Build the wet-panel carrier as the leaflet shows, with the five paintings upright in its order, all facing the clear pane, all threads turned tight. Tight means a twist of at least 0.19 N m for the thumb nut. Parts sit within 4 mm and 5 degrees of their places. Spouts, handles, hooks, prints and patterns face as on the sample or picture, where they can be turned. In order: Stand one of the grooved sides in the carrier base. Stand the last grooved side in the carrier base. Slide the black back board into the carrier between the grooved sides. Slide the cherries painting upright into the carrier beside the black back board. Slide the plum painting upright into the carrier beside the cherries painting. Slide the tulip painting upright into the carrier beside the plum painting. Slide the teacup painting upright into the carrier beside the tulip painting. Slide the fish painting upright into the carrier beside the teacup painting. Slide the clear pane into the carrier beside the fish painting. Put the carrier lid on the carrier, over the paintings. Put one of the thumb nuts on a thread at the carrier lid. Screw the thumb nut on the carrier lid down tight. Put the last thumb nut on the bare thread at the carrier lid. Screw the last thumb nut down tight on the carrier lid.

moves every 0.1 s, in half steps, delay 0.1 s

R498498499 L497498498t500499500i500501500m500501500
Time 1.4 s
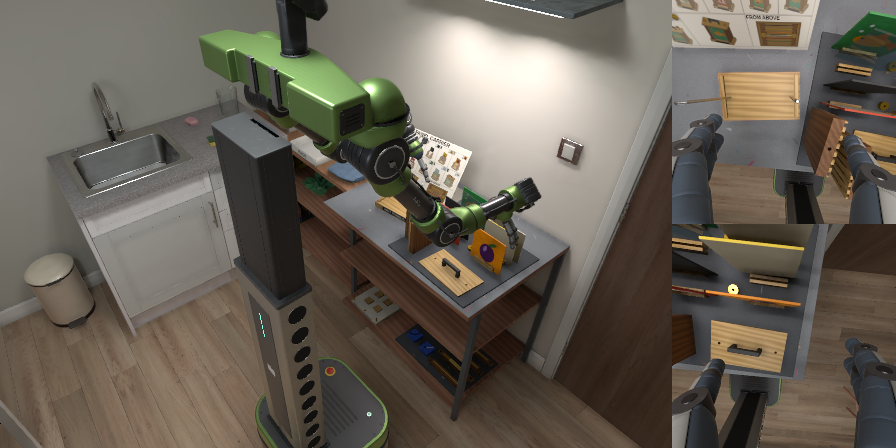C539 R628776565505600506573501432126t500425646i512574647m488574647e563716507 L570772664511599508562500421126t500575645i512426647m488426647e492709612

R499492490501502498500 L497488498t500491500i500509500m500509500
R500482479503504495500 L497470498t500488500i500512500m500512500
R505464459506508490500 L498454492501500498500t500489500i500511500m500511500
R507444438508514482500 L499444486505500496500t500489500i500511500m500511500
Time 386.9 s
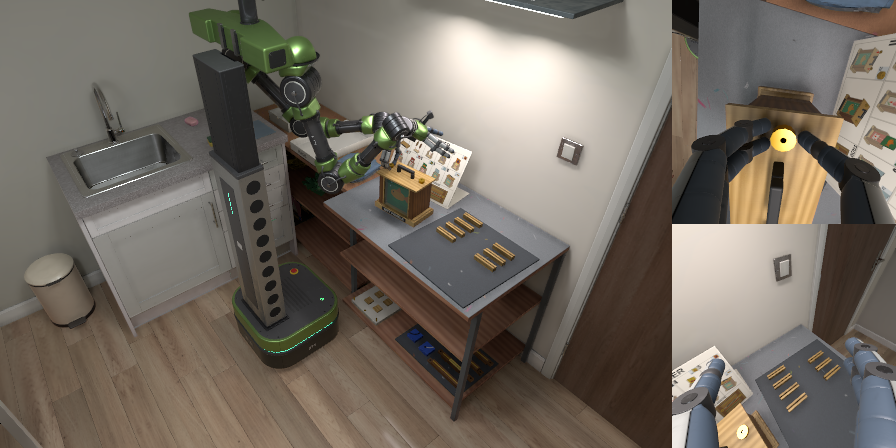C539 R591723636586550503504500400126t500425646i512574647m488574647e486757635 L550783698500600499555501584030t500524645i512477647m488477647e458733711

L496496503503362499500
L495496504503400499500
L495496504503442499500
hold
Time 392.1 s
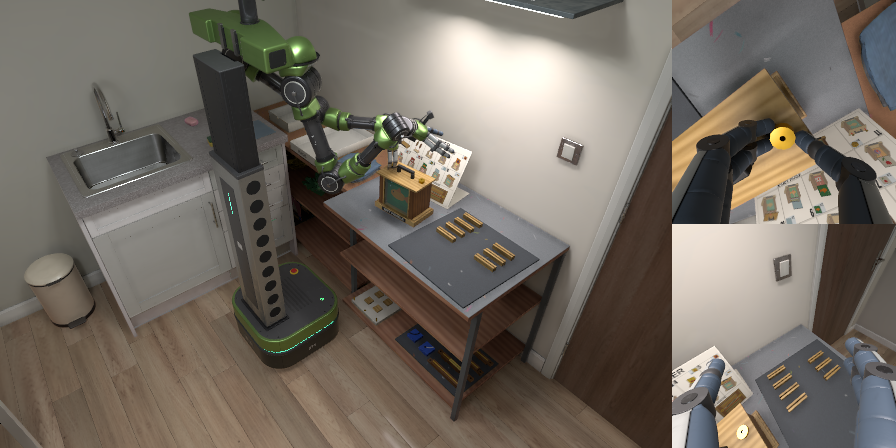C539 R591723636586550503504500400126t500425646i512574647m488574647e486757635 L550783698500600500496500600020t500520645i512482647m488482647e468720708

L497498501500624500500t500493497i500505497m500507497
L497500501500638500500t500486494i500511496m500512496
L497498501500644500500t500480491i500514494m500515494
L497498501501644498500
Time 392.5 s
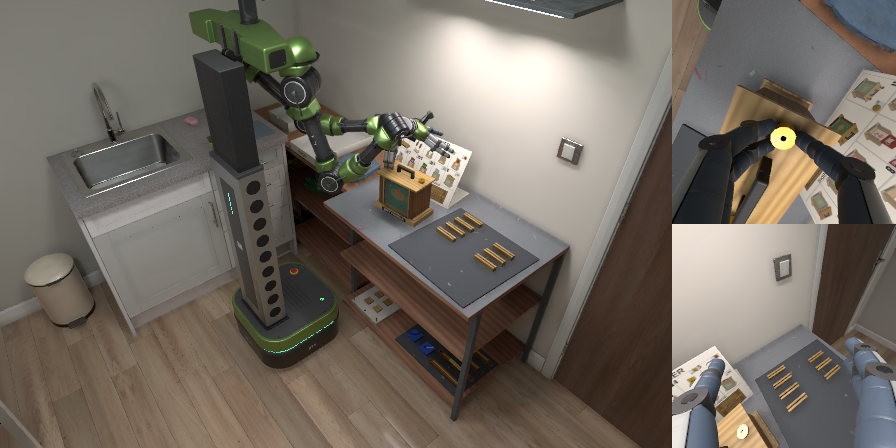C539 R591723636586550503504500400126t500425646i512574647m488574647e486757635 L550783698499600499559501580017t500518645i512484646m488485646e457734712

L497496501499646497500i500513495
L497496501499638497500
L497496501500600496500
L497496501500556496500
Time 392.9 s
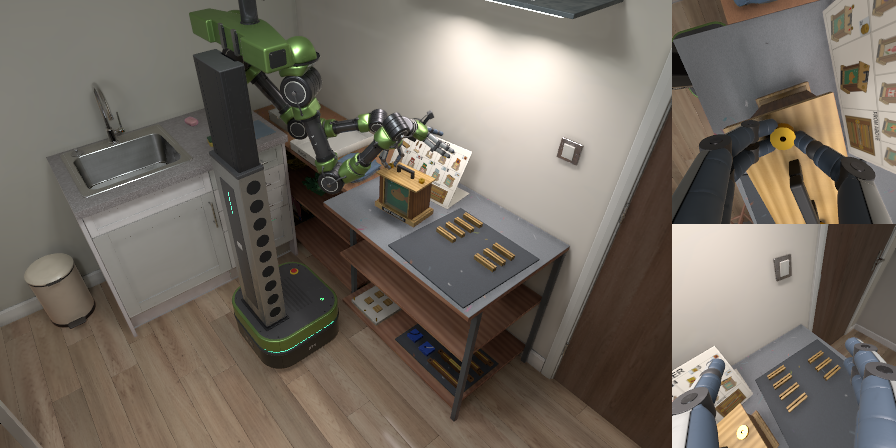C539 R591723636586550503504500400126t500425646i512574647m488574647e486757635 L550783698498600500599502515016t500518644i512485646m488485646e450741717

hold
Lt500485494i500511496m500512496
Lt500488496i500509497m500510497
hold
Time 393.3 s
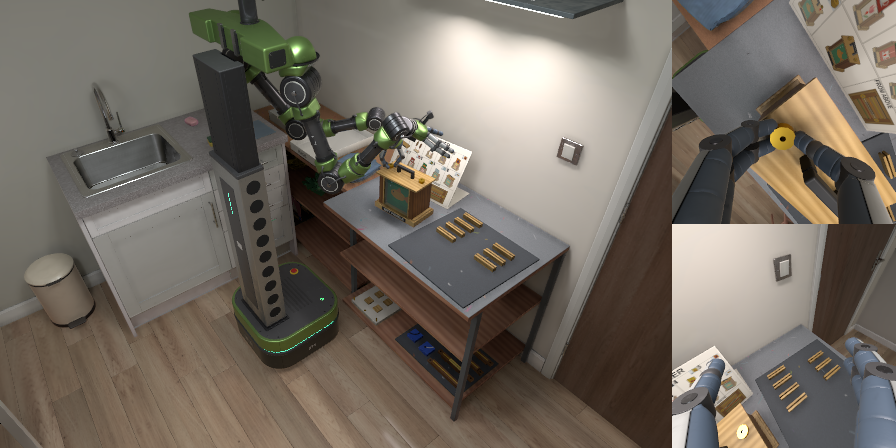C539 R591723636586550503504500400126t500425646i512574647m488574647e486757635 L550783698500600501600500499016t500518644i512484646m488485646e449742718

Lt500494498i500505498m500505498
L497496501500494500500t500500499i500501500m500501500
L497496501500468500500t500501500i500499500m500499500
L496498503500428500500t500502500i500498500m500498500
L496498503500390500500t500503500i500496500m500497500
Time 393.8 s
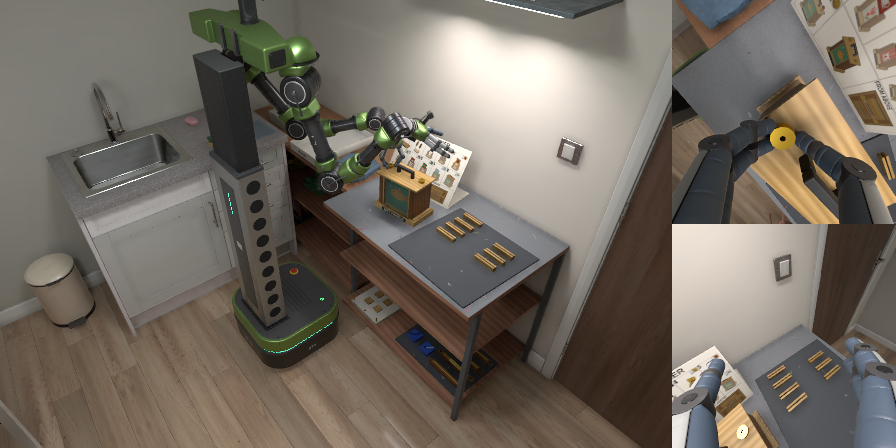C539 R591723636586550503504500400126t500425646i512574647m488574647e486757635 L550783698500600501600500508020t500520645i512483647m488483647e450741717

L497498501500366500500t500503500
L497498501501356498500t500503500
L498498499501354498500t500501500
L499496502502354497500i500498500m500497499
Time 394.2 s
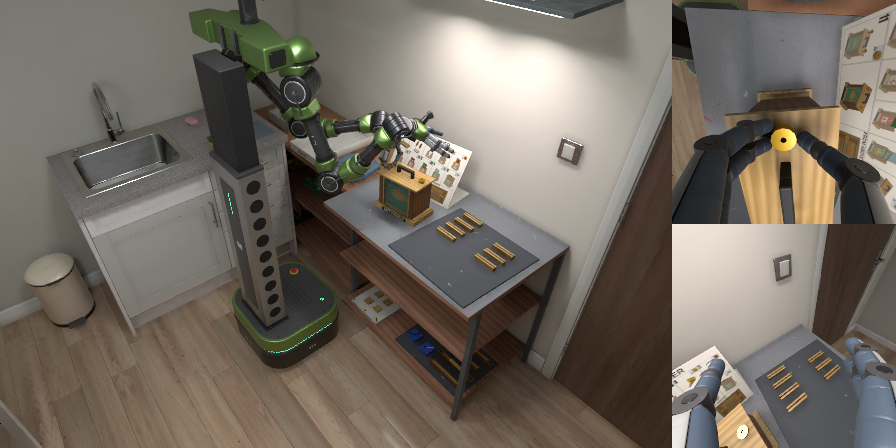C539 R591723636586550503504500400126t500425646i512574647m488574647e486757635 L550783698499600499570502571026t500523645i512479647m488480647e457734712

L499496502503354499500
L496494503503378499500t500501501i500498500m500497500
L495494504503422499500
L494496503503462499500
